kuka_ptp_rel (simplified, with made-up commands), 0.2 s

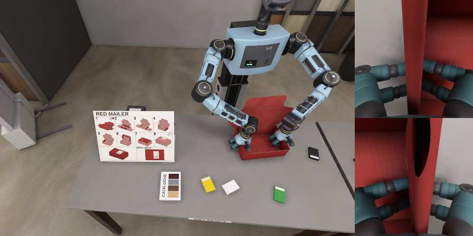R joints 70 36 -99 90 69 -74 153, 460 -166 2, -1 -10 -100, -5 -99 10, 6, tips 19 -13 108, 19 9 102, -19 9 102, -19 -12 109. L joints 70 22 -98 81 70 -77 152, 472 88 8, 0 10 -100, -4 -99 -10, 4, tips 19 14 109, 19 -6 100, -19 -6 100, -19 14 109. Torso joints 787. Base. Camera 1011 -606 986, -65 10 -75, 16 99 -1

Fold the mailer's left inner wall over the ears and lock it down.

R: PTP_REL {A1 -0.53, A2 -0.93, A3 -0.32, A4 -1.34, A5 -0.44, A6 0.15, A7 0.10}
R: GRIP(0.0)
R: SET_thumb({thumb_x 0.0, thumb_y -4.9, thumb_z 4.2})
R: SET_index({index_x 0.0, index_y 4.0, index_z 4.0})
R: SET_middle({middle_x 0.0, middle_y 3.0, middle_z 3.9})
R: SET_ring({ring_x 0.0, ring_y -6.0, ring_z 5.2})
L: PTP_REL {A1 -0.59, A2 -1.52, A3 -0.50, A4 -2.21, A5 -0.66, A6 0.17, A7 -0.05}
L: GRIP(0.5)
L: SET_thumb({thumb_x 0.0, thumb_y 2.8, thumb_z 1.6})
L: SET_index({index_x 0.0, index_y -3.5, index_z 8.8})
L: SET_middle({middle_x 0.0, middle_y -3.6, middle_z 8.8})
L: SET_ring({ring_x 0.0, ring_y 4.4, ring_z 2.5})
